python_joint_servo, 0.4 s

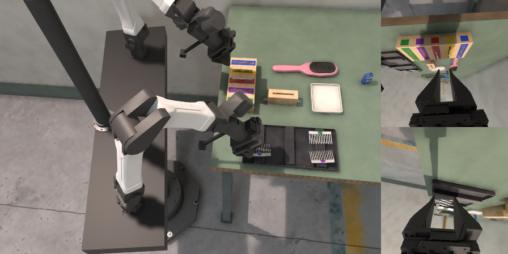R joints 30 15 121 9 115 25, 435 -149 39, 65 -12 -75, 8 99 -8, 44. L joints 30 -7 127 18 107 17, 390 153 122, 70 -7 -71, 11 99 1, 22. Camera 319 -657 1085, -6 50 -86, 100 -3 -9
right.servo_j([0.519, 0.269, 2.116, 0.165, 2.007, 0.439])
right.gripper.move(0.044)
left.servo_j([0.520, -0.118, 2.222, 0.307, 1.865, 0.297])
left.gripper.move(0.022)

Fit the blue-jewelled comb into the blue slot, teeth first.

right.servo_j([0.550, 0.196, 2.065, 0.199, 1.876, 0.130])
right.gripper.move(0.040)
left.servo_j([0.474, -0.093, 2.151, 0.383, 1.734, 0.212])
